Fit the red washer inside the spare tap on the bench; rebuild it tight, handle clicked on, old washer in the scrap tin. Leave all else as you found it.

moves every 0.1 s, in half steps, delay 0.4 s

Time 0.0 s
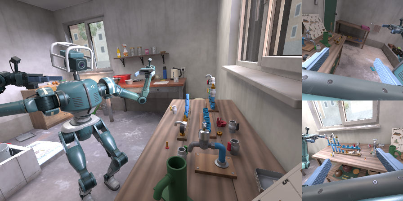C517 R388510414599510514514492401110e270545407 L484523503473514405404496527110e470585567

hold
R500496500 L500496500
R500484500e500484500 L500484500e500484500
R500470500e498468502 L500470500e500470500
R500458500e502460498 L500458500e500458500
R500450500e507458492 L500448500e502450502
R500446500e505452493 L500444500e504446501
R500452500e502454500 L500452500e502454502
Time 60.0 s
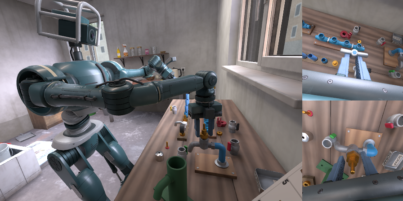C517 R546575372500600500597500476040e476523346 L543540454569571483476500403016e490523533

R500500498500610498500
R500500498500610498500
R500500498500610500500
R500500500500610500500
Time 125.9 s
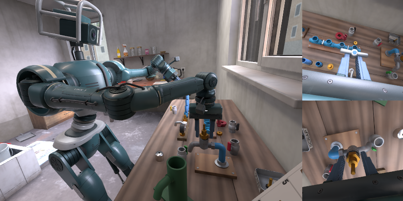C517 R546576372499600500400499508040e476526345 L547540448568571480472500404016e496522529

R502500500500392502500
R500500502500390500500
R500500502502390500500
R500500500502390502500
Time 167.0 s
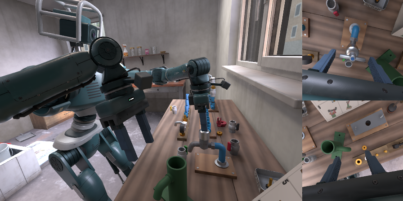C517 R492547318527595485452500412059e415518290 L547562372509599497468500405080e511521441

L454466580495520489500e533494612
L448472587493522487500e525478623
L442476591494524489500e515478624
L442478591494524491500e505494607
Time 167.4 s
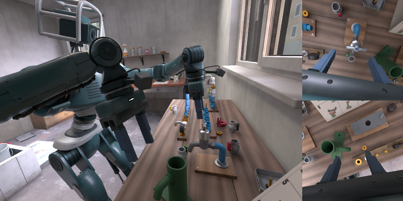C517 R492547318527595485452500412059e415518290 L543550380514599494462500408080e515519451

L445478584494522491500
L449482577494518493500
L463488557497512497500
L477492536500506498500
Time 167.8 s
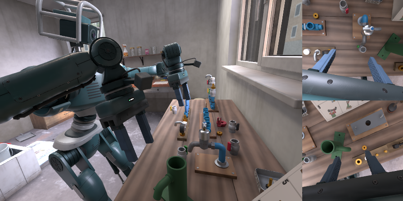C517 R492547318527595485452500412059e415518290 L531544398522597486447500415080e519516476

L489496517
hold
L500500500
hold
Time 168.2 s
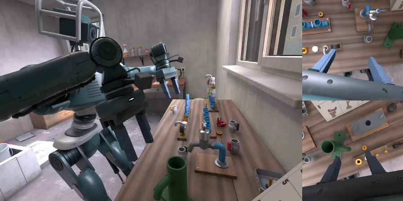C517 R492547318527595485452500412059e415518290 L523541411525595481439500421080e517516490

hold
hold
hold
hold
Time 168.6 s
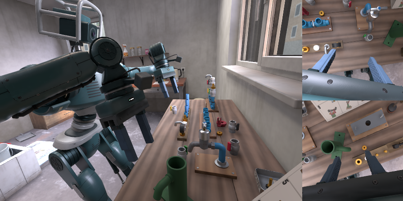C517 R492547318527595485452500412059e415518290 L523541411525595481439500421080e517516490

hold
hold
hold
hold
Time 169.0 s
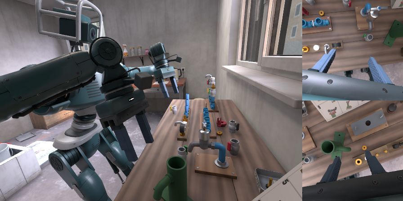C517 R492547318527595485452500412059e415518290 L523541411525595482439500421080e517516490

hold
hold
hold
hold
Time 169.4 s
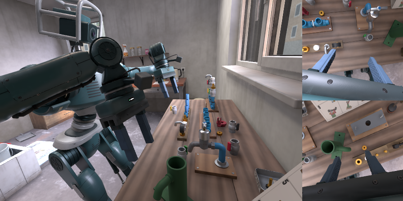C517 R492547318527595485452500412059e415518290 L523541411525595482439500421080e517516490

done
